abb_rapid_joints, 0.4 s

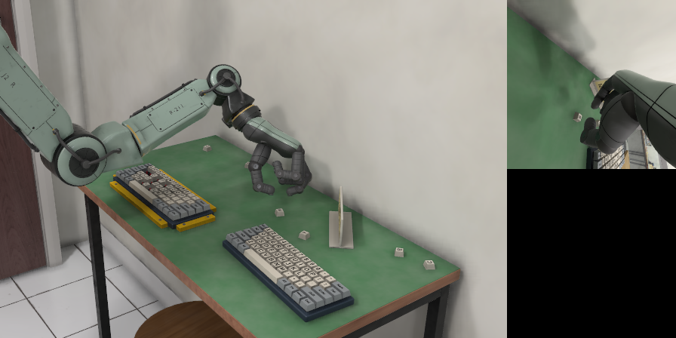R joints -33 25 84 -43 -90 18, 649 187 40, -3 -51 -86, 100 -5 0, 11, tips 22 35 129, 23 78 131, 8 52 90, -13 49 79. Torso joints 591. Base. Camera 506 -1043 650, 6 91 -41, 100 -7 1
MoveAbsJ [-33.0,24.7,84.4,-43.2,-89.8,18.0], vmax, fine, tool0;
g_MoveTo 10.7;
Set_thumb [22.0,35.3,128.5];
Set_index [23.3,77.8,130.8];
Set_middle [8.3,52.3,89.7];
Set_ring [-13.3,48.6,79.4];
Set_torso [590.9];
Set_base [0.0,0.0,0.0];

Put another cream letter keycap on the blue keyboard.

MoveAbsJ [-31.9,27.8,81.5,-42.0,-96.5,33.3], vmax, fine, tool0;
g_MoveTo 11.0;
Set_index [23.2,77.0,130.7];
Set_middle [8.3,52.4,89.9];
Set_ring [-13.3,48.9,78.9];
Set_base [-0.1,0.0,0.0];
